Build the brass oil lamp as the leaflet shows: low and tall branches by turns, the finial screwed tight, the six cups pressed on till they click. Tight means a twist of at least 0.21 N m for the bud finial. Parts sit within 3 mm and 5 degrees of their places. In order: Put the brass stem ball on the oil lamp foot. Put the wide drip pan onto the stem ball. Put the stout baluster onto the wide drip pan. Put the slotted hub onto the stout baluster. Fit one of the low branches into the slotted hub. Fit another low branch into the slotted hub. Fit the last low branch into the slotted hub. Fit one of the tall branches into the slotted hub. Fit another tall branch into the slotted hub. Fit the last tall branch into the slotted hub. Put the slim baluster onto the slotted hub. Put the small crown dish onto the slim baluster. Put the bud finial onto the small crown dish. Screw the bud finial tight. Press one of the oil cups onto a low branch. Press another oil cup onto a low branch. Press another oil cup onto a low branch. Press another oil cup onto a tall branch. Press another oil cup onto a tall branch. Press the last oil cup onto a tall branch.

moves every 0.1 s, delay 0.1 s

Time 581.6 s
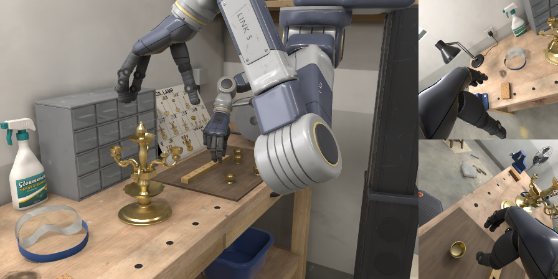C517 R507613574500600499470499405050t515514624i524579626m507579625r490540566l478539559e583538618 L475534424500600500596500473096t515512623i521394624m504394625r487393622l472396602e527547382

R513513506
R506509503
hold
hold
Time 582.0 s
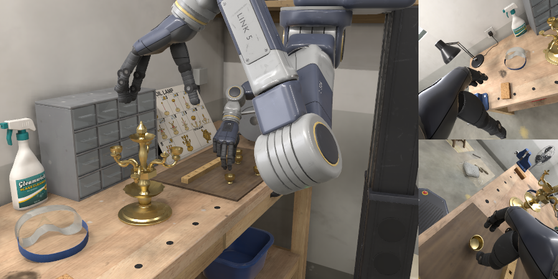C517 R511618576500600499470499405050t515514624i524579626m507579625r490540566l478539559e586540617 L475535424500600500596500473096t515512623i521394624m504394625r487393622l472396602e526547382

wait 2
R501500500
hold
R501501499
hold
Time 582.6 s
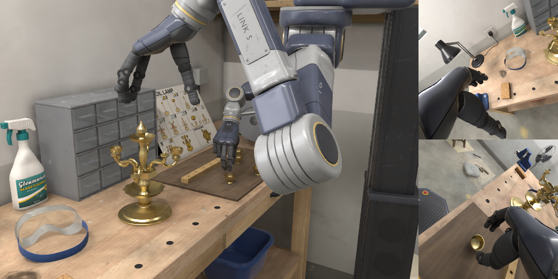C517 R511618576500600500470500405050t515514624i524579626m507579625r490540566l478539559e586540617 L475534424500600500596500473096t515512623i521394624m504394625r487393622l472396602e527547382

hold
hold
R500506500t500506500i500495500m500495500e496500501
R500513500
R501517500i500495500
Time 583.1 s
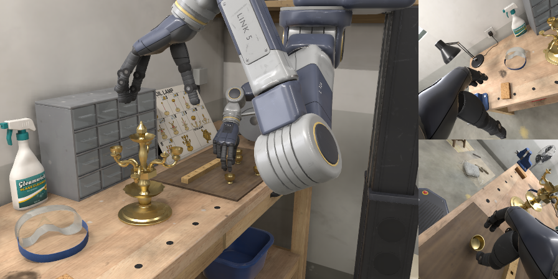C517 R511621577500600500470500405046t515516624i524577626m507577625r490540566l478539559e585541617 L475535424500600500596500473096t515512623i521394624m504394625r487393622l472396602e526547382

R501517499t500504500i500494500m500495500
R501514499t500503500i500494500m500495500
R501510500t500503500i500494500
R501506500t500503500i500494500m500495500
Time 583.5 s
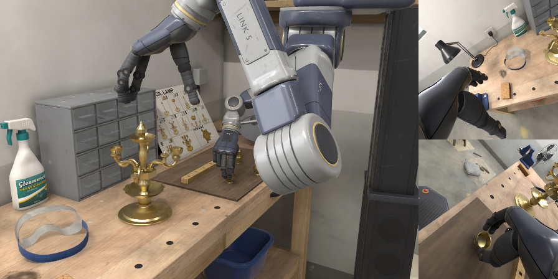C517 R511627576500600500470500405034t515521624i524570626m507571625r490540566l478539559e584545615 L475534424500600500596500473096t515512623i521394624m504394625r487393622l472396602e526547382

Rt500504500i500494500m500495500
Rt500499500i500499499
Rt500504499i500497499m499499499
Rt501513497i499494498m499496498r500501498l501500499
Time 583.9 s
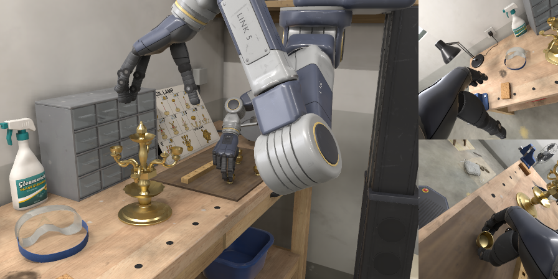C517 R511628576500600500470500405031t515521624i524567626m507567625r490540566l478539559e584545615 L475535424500600500596500473096t515512623i521394624m504394625r487393622l472396602e526547382

Rt502521495i499490498m499493497r500500497l501500497
Rt502522494i498489497m500491497
Ri498488497m500490497r500500497
Rt502520495r500500497l501500498
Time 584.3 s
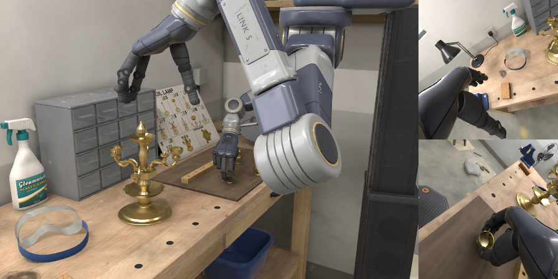C517 R511629576500600500470500405027t515525624i524566625m506567625r490540563l479539557e584545615 L475534424500600500596500473096t515512623i521394624m504394625r487393622l472396602e526547382

Rl501501498
Rr500500497l500501498
Rl500500498
R501495500r500500497l500500498
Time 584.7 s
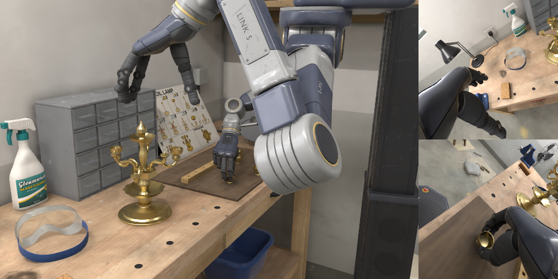C517 R511629576500600500470500405027t515524624i524566626m506567625r491540560l479540554e584545615 L475534424500600500596500473096t515512623i521394624m504394625r487393622l472396602e526547382

R501489500
R498480495501500500500
R493470487r499501499l500501499e492483508
R486463479501500500500e483479510
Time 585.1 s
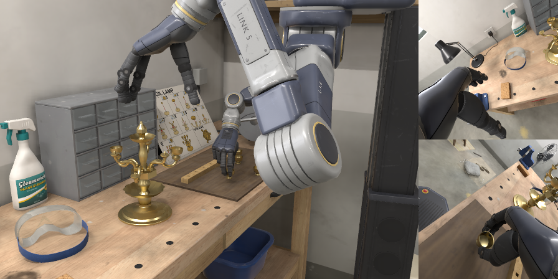C517 R510620574500600500470500405027t515524624i524566626m506567625r490540558l479540552e583540617 L475534424500600500596500473096t515512623i521394624m504394625r487393622l472396602e527547382

R481458471501499500500e475479510
R477456465501499500500r500501499l500501499e468480509
R476456463502500500500e462479507
R476457463502500500500e458479504
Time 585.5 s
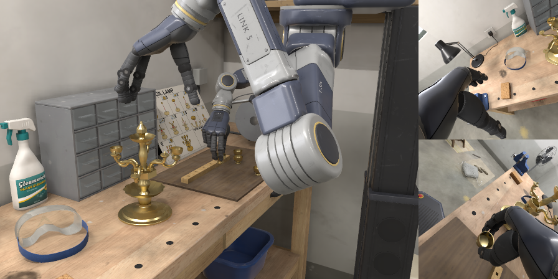C517 R500601560500600503470503405027t515524624i524566626m506567625r490541557l478542551e569531621 L475535424500600500596500473096t515512623i521394624m504394625r487393622l472396602e527547382

R475460462t501521494r500502499e453479499
R472464460501500500500
R468469458501500501500
R466474457501500501500e443484481
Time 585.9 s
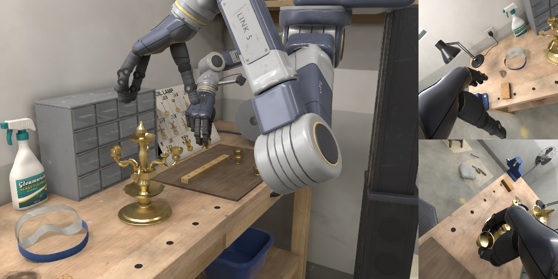C517 R487585542500600505471505404027t514524624i524565625m506567625r490543556l478542551e547523618 L475534424500600500596500473096t515512623i521394624m504394625r487393622l472396602e527547382

R464477456501500500500e443485475
R463480455e446490469
R463483456e451493465
R462485456e456493463
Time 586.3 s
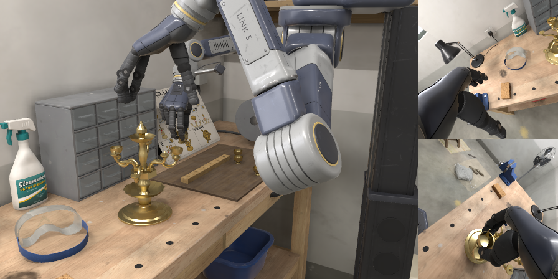C517 R471577522501600506471506405027t514524624i524565625m506567625r490543556l478542551e523517605 L475535424500600500596500473096t515512623i521394624m504394625r487393622l472396602e527547382

R462487456e458496457
R461490456e463497455
R461494457e466499450
R468505465e475507456
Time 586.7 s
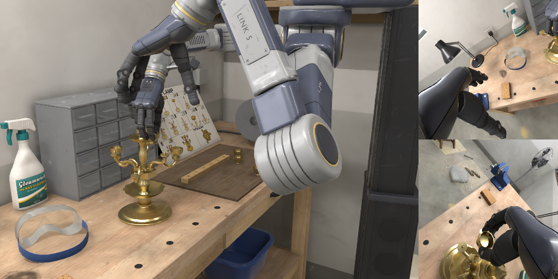C517 R453572501501600506471506405027t514524624i524565625m506567625r490543556l478542551e506515584 L475535424500600500596500473096t515512623i521394624m504394625r487393622l472396602e527547382

R479519477e486512470
R490528490
R498529499
R501523503
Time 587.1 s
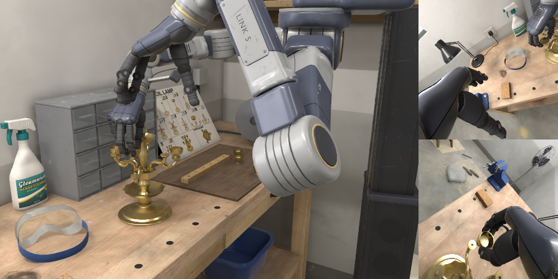C517 R447582494501600506471506405027t514524624i524565626m506567625r490543556l478542551e503521575 L475535424500600500596500473096t515512623i521394624m504394625r487393622l472396602e526547382

R502517503
R501509501
hold
hold
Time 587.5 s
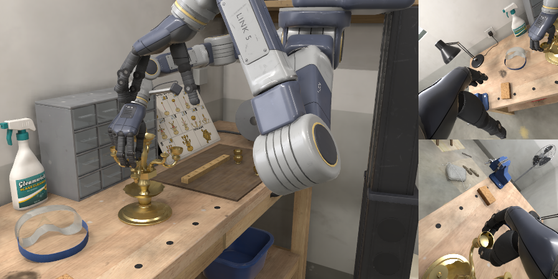C517 R447587494500600506471506405027t514524624i524565626m506567625r490543556l478542551e503524574 L475535424500600500596500473096t515512623i521394624m504394625r487393622l472396602e526547382

hold
hold
Rt503521494m500490496
hold
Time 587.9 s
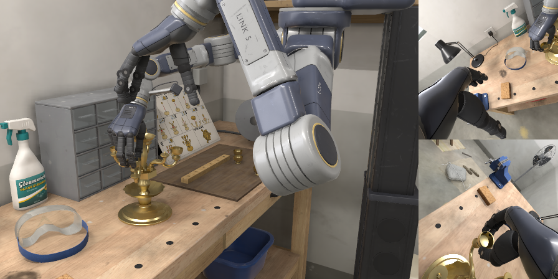C517 R447587495500600506471506405027t514524624i524565626m506567625r490543556l478542551e503524575 L475535424500600500596500473096t515512623i521394624m504394625r487393622l472396602e526547382

R502498502
hold
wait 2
R502500500
R502502500
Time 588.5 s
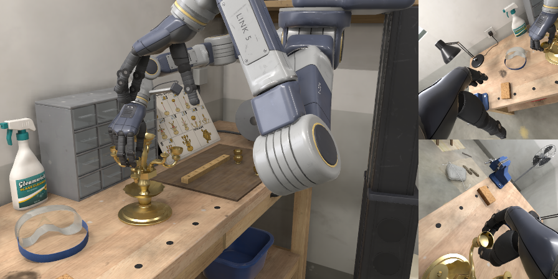C517 R447587495500600506471506405027t515524624i524566626m506567625r490543556l478542551e503524575 L475535424500600500596500473096t515512623i521394624m504394625r487393622l472396602e526547382

R502504500
R502504500499500500500
R502504500
R501503501
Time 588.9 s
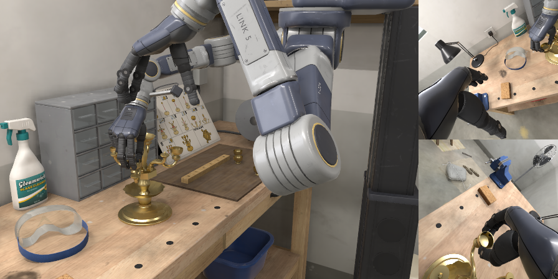C517 R447589494500600505471505404027t515524624i524566626m506567625r490543556l478542551e503526575 L475535424500600500596500473096t515512623i521394624m504394625r487393622l472396602e526547382

R501503501
R502503501
R502504501
R501504501
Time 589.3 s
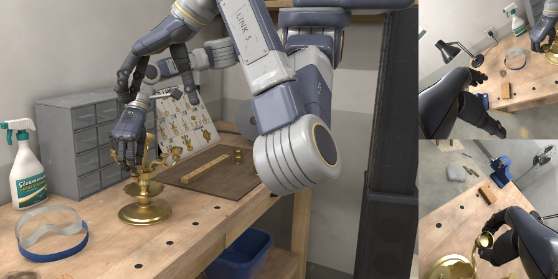C517 R447591495500600505471505404027t515524624i524566626m506567625r490543556l478542551e503527575 L475535424500600500596500473096t515512623i521394624m504394625r487393622l472396602e526547382

R501503501
hold
hold
R502502502t501516496i499491497m500493497
Rt500505499i500497499m500497499
